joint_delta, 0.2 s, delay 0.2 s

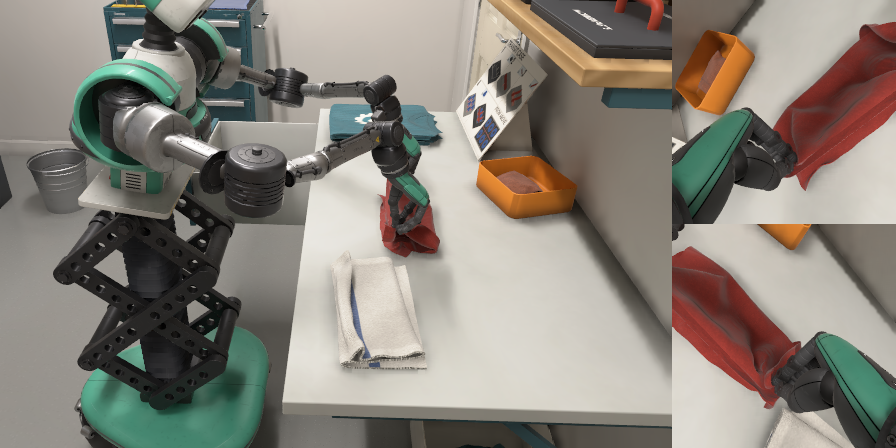R joints 91 39 -88 93 68 -72 48, 559 -105 872, -26 -3 -97, 95 16 -26, 0, tips 14 43 123, 21 49 125, 2 47 124, -13 46 122, -28 49 109. L joints 67 33 -56 92 50 -87 36, 568 115 873, -24 5 -97, -95 17 25, 0, tips 13 -41 123, 22 -49 125, 5 -50 126, -13 -47 121, -28 -49 109. Torso joints 221. Base. Camera 434 -1206 1520, -1 86 -51, 100 2 2

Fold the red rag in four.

R487501495512506477528501t508538475i497476487m502492495l500500500 L484503496513504476527500t508462476i495525486m501513492l500500500 B500500500
